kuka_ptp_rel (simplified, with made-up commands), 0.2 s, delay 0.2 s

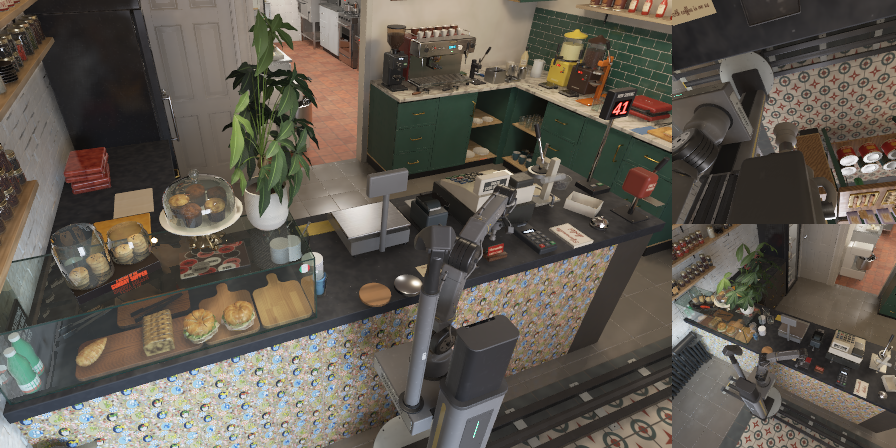R joints 79 5 20 82 -1 94 -60, 261 -354 239, 1 0 -100, 2 -100 0, 40. Torso joints 422. Base. Camera -797 722 1256, 77 -30 -57, -36 -93 0

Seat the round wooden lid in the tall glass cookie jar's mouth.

PTP_REL {A1 0.45, A2 -6.68, A3 1.66, A4 8.93, A5 3.57, A6 -3.10, A7 -1.08}
